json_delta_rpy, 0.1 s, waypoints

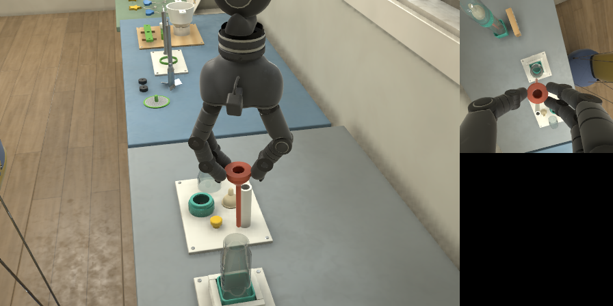R 618 -285 280, 0 1 -100, -93 36 0, 32, tips 0 -28 176, 15 27 178, -15 26 178. Camera 494 -882 699, 15 82 -55, 98 -18 0

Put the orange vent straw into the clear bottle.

{"arm": {"position": {"x": -4.5, "y": -17.2, "z": 1.5}, "rotation": {"roll": -0.5, "pitch": 0.2, "yaw": 1.2}, "grip": 0.11, "thumb": {"thumb_x": 0.0, "thumb_y": 11.6, "thumb_z": -3.7}, "index": {"index_x": 0.0, "index_y": -9.9, "index_z": -2.9}, "middle": {"middle_x": 0.0, "middle_y": -7.8, "middle_z": -2.9}}}
